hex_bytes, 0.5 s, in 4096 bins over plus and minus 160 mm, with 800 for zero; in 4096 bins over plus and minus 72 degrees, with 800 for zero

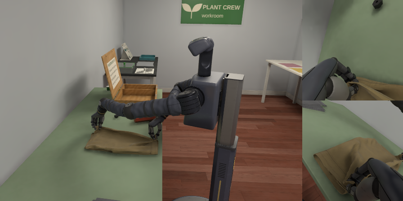R 39 745 1398, 2 98 -21, -92 -7 -39, 0, tips 17 42 122, 21 56 126, 5 52 125, -13 47 122, -28 49 109. L -351 748 1527, -7 98 -21, 54 -14 -83, 0, tips 15 -41 123, 21 -54 125, 4 -54 125, -13 -48 122, -27 -50 110. Base. Camera 1588, 1 33 94, 100 -2 0

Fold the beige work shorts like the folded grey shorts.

79A7BC83A7F58CE7F1FFF8008008008008008008008008008008008008008008008217C1869800800800FFF800800800800800800800800800800800800800800800800800800
